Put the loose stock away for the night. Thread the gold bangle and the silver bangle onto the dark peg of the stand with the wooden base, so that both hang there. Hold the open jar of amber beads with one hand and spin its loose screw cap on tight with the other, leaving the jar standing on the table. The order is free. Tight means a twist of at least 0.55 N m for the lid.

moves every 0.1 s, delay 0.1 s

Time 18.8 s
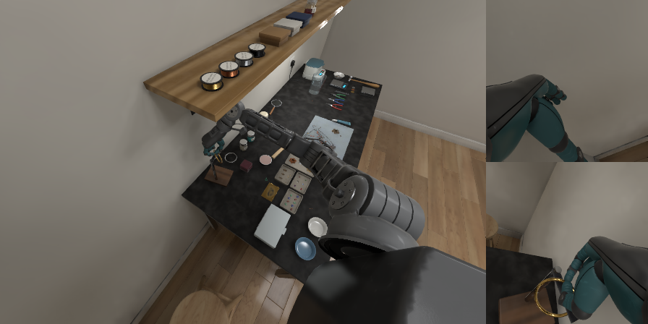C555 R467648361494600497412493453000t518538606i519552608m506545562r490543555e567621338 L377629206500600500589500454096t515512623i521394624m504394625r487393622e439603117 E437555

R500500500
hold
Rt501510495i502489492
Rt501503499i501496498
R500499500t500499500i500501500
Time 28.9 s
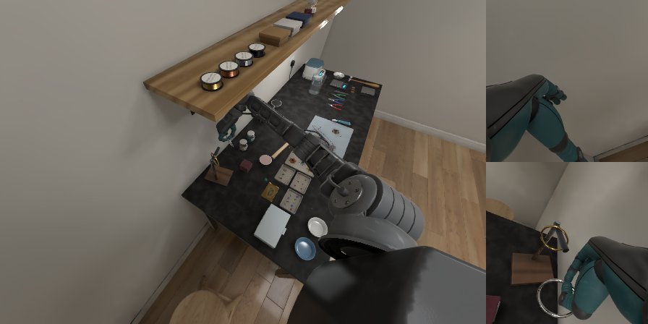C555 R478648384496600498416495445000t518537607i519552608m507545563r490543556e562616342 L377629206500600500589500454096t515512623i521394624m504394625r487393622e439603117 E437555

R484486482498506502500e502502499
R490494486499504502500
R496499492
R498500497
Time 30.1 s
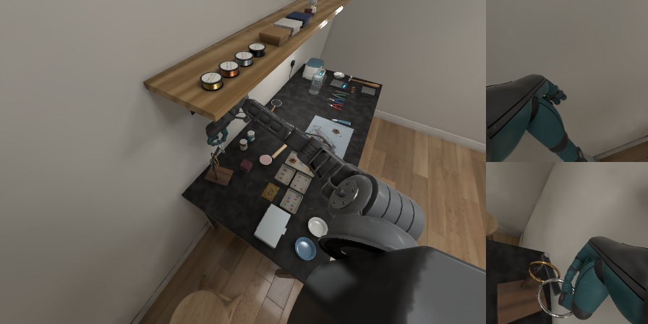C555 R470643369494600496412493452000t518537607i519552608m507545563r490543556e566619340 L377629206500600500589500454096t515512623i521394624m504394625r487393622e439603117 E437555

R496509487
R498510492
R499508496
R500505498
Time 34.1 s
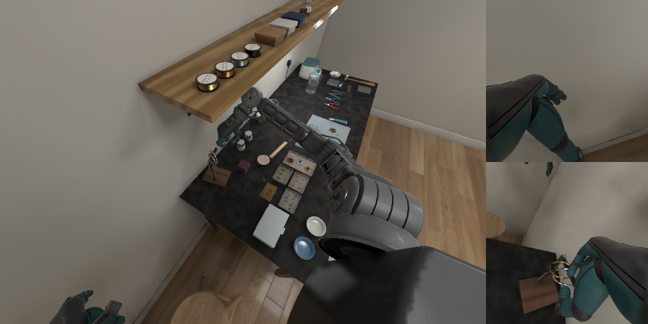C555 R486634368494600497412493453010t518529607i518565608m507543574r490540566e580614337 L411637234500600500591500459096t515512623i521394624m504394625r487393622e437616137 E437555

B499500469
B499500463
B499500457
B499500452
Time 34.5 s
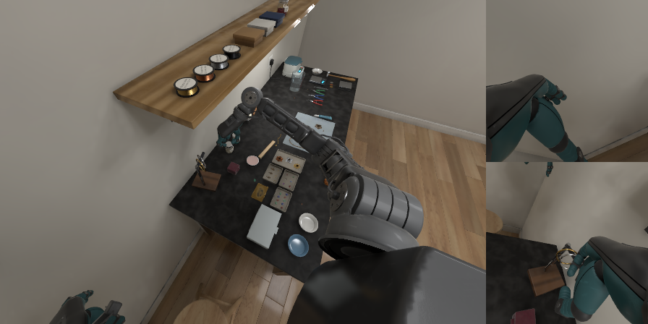C555 R488634367494600497410493457010t518529607i518565608m507543574r490540566e581614333 L408638236500600500590500456096t515512623i521394624m504394625r487393622e431616138 E437555

B499500448
B499500443
B498500438
B498500434
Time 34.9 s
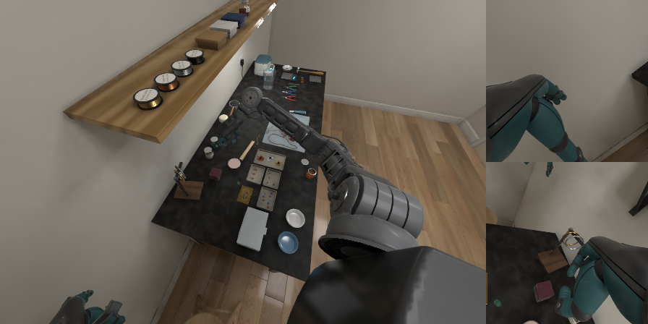C555 R489634368493600497410493457010t518529607i518565608m507543574r490540566e582614334 L410638237500600500590500456096t515512623i521394624m504394625r487393622e433616139 E437555

B498499430
B498499427
B497500424
B497499421
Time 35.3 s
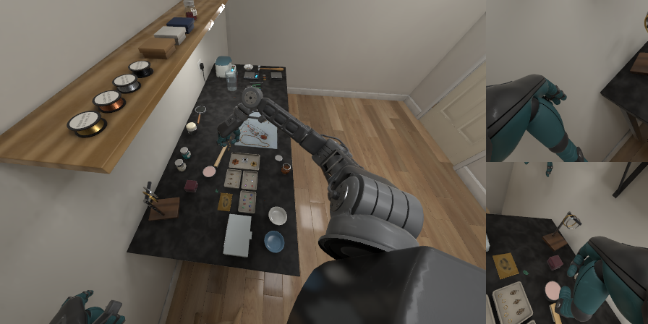C556 R496636367493600498410493458010t518529607i518565608m507543574r490540566e588616332 L415640237500600500589500455096t515512623i521394624m504394625r487393622e436619139 E437555

B498498418
B498499416
B497499414
B497498413
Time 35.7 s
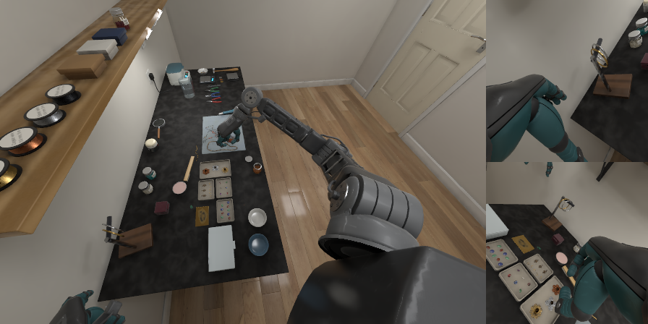C555 R497640368493600497409493459010t518529607i518565608m507543574r490540566e589620332 L415643239500600499589500454096t515512623i521394624m504394625r487393622e435622141 E437555

B498498413
B498498413
B498498412
B498498412
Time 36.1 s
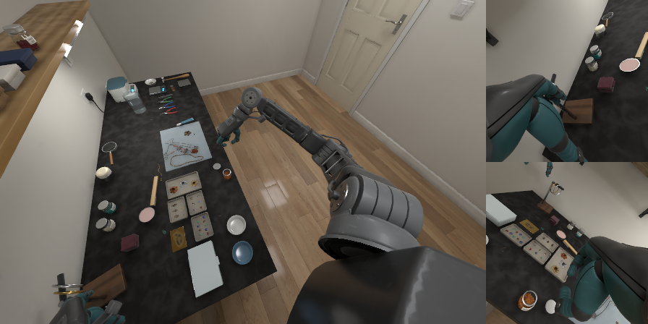C554 R498636373493600498409493460010t518529607i518565608m507543574r490540566e589615335 L413639244500600499588500453096t515512623i521394624m504394625r487393622e433618146 E437555

B498497414
B498497415
B498497417
B499498419
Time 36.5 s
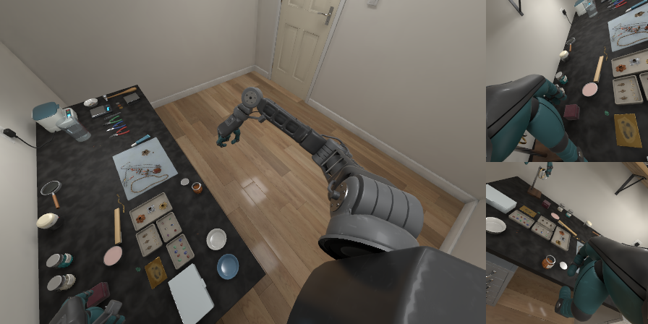C555 R495639369493600497410493458010t518529607i518565608m507543574r490540566e587619334 L415642238500600499589500455096t515512623i521394624m504394625r487393622e436621141 E437555

B499498422
L500500500 B499498424
B500498428
B500498431
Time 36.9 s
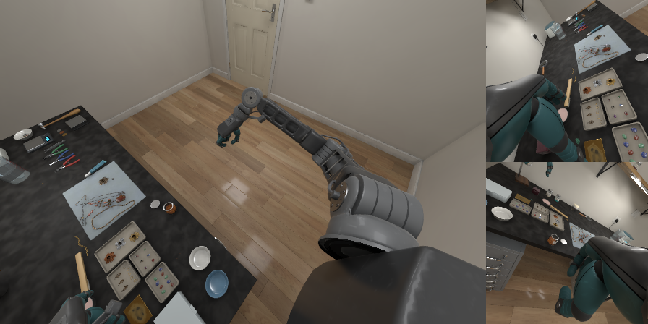C555 R492635371493600497410493457010t518529607i518565608m507543574r490540566e585615337 L413639240500600499590500456096t515512623i521394624m504394625r487393622e435617142 E437555

B499498435
B499498440
B500498445
B501499449
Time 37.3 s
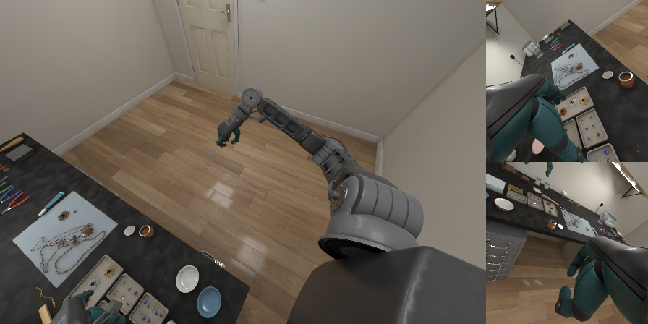C555 R491638369493600497410493457010t518529607i518565608m507543574r490540566e584617335 L412641238500600499590500456096t515512623i521394624m504394625r487393622e434619141 E437555

B500499454
B500499460
B500499465
B500500471
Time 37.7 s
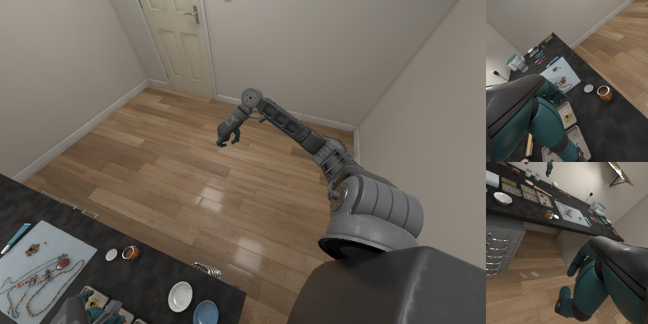C554 R487635370494600497412493454010t518529607i518565608m507543574r490540566e580615339 L412638236500600499591500459096t515512623i521394624m504394625r487393622e437617140 E437555

B500500477
B500500483
B500499489
B500499495
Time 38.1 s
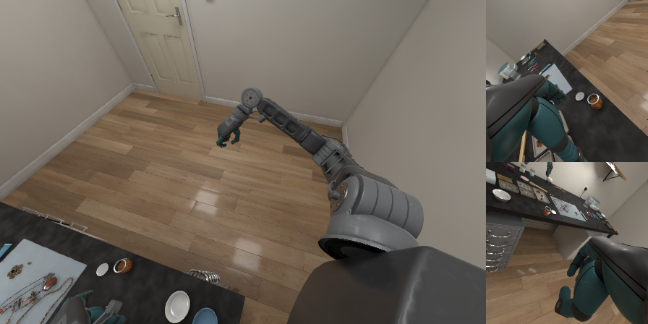C554 R490636368494600497411493454010t518529607i518565608m507543574r490540566e583616337 L414639235500600500591500458096t515512623i521394624m504394625r487393622e440618138 E437555

hold
hold
hold
E511500
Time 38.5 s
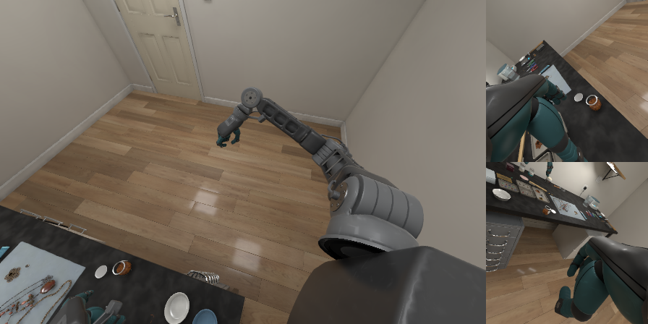C554 R489636368494600497412493453010t518529607i518565608m507543574r490540566e582616337 L414639234500600500591500459096t515512623i521394624m504394625r487393622e440618137 E437555

E534501
E566501
E599502
E627503
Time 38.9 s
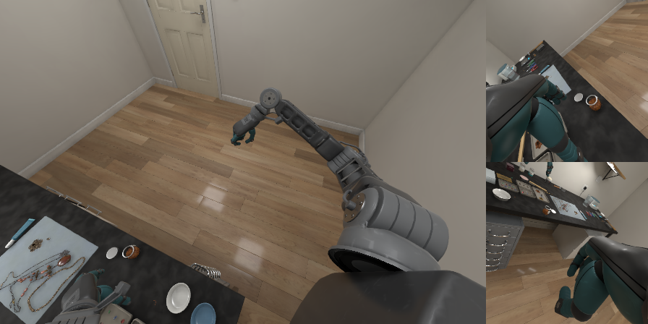C554 R504636368493600498407493464010t518529607i518565608m507543574r490540566e594616328 L415639244500600500586500449096t515512623i521394624m504394625r487393622e430618145 E450555

E646503
E655503
E653503
E641503
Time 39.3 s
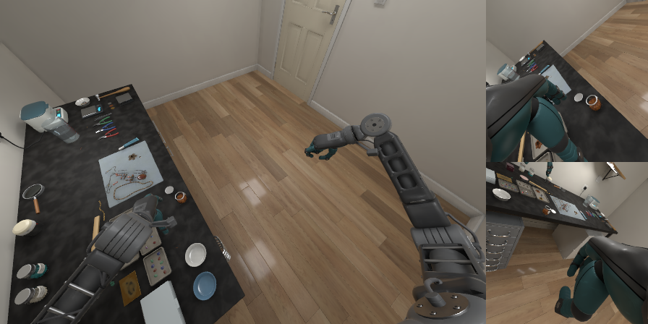C555 R576635349493600502402493520010t518529607i518565608m507543574r490540566e630615267 L434638293500600500545500411096t515512623i521394624m504394625r487393622e393617201 E486556

E619503
E588502
E553501
hold
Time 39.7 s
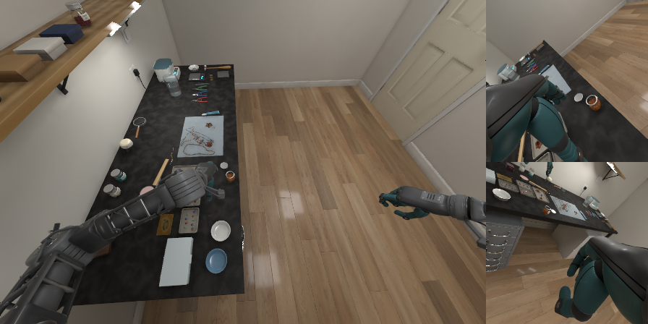C558 R622635289495600505426493567010t518529607i518565608m507543574r490540566e626615191 L471638314500600500493500400096t515512623i521394624m504394625r487393622e389617256 E511557

hold
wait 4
Rt499501500
Rt500498504i499504506m499500505
Rt500487513i500517515m499502521
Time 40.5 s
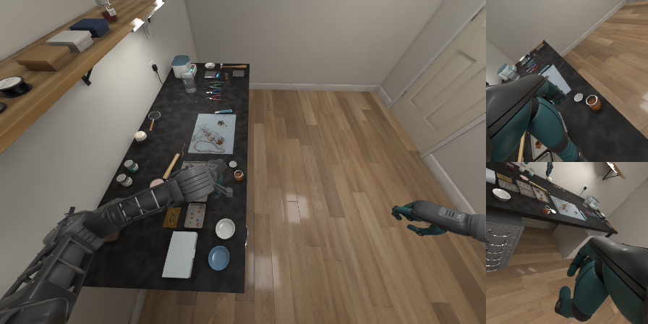C556 R628634282496600505432493573010t518529607i518565608m507543574r490540566e623614184 L479638319500600500484500401096t515512623i521394624m504394625r487393622e392616269 E513557

Rt500473517i500532516m498523542
Rt499465512i504533509m500556544
Rt500473504i506522501m501554528
Rt498486499i506509499m502537509
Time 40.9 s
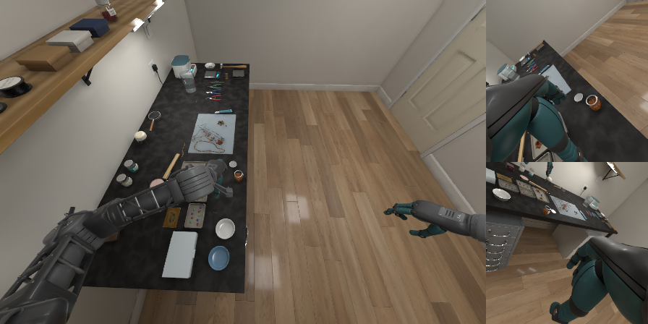C556 R628634282496600505432493573077t517497625i519601625m505579623r490540566e623614184 L479638319500600500484500401096t515512623i521394624m504394625r487393622e392616269 E513557

Rt498494498m501517500
Ri501501500
hold
hold
